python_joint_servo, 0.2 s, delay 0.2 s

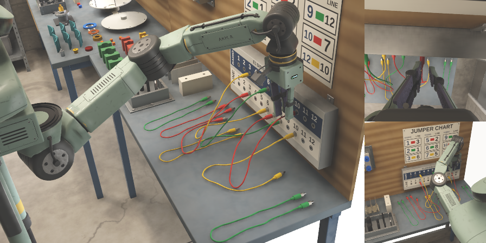R joints -13 113 79 63 -102 -105 -51, 797 -222 203, 10 -1 -99, -5 -100 0, 18. Torso joints 606. Base. Camera 177 -955 829, 34 75 -56, 88 -46 -9
arm.servo_j([-0.221, 1.970, 1.384, 1.108, -1.778, -1.841, -0.896])
arm.gripper.move(0.018)
torso.move(0.606)
base.move(0.000, 0.000, 0.000)

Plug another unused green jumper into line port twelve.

arm.servo_j([-0.134, 1.988, 1.403, 1.216, -1.798, -1.797, -1.059])
